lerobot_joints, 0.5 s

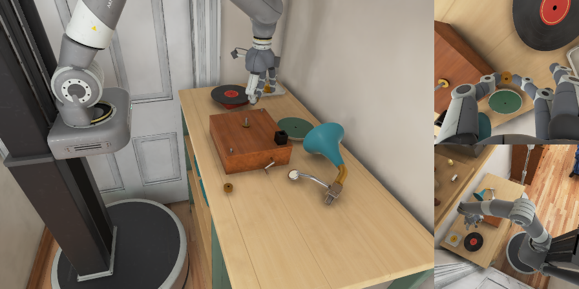R joints -4 25 3 99 -20 66 -59, 603 59 99, 0 -1 -100, 65 76 -1, 20, tips 0 -24 176, 30 95 176, 0 20 178, -30 98 175. Torso joints 697. Base. Camera 282 -742 550, 17 77 -62, 98 -21 1
{"j1.pos": -3.8, "j2.pos": 25.4, "j3.pos": 3.1, "j4.pos": 99.1, "j5.pos": -19.9, "j6.pos": 65.5, "j7.pos": -59.5, "grip.pos": 13, "thumb_x.pos": 0.0, "thumb_y.pos": -23.6, "thumb_z.pos": 175.7, "index_x.pos": 30.3, "index_y.pos": 95.2, "index_z.pos": 175.9, "middle_x.pos": 0.0, "middle_y.pos": 20.2, "middle_z.pos": 178.4, "ring_x.pos": -30.3, "ring_y.pos": 98.3, "ring_z.pos": 175.4, "t1.pos": 697.4, "forward.pos": 0.0, "left.pos": 0.0, "turn_left.pos": 0.0}

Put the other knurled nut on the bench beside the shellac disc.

{"j1.pos": -8.8, "j2.pos": 31.3, "j3.pos": 0.2, "j4.pos": 101.7, "j5.pos": -15.4, "j6.pos": 55.1, "j7.pos": -37.0, "grip.pos": 4, "thumb_x.pos": 0.0, "thumb_y.pos": -14.4, "thumb_z.pos": 172.1, "index_x.pos": 30.3, "index_y.pos": 94.8, "index_z.pos": 176.1, "middle_x.pos": 0.0, "middle_y.pos": 4.8, "middle_z.pos": 173.0, "ring_x.pos": -30.3, "ring_y.pos": 98.2, "ring_z.pos": 175.5, "t1.pos": 697.4, "forward.pos": 0.1, "left.pos": 0.0, "turn_left.pos": 0.0}
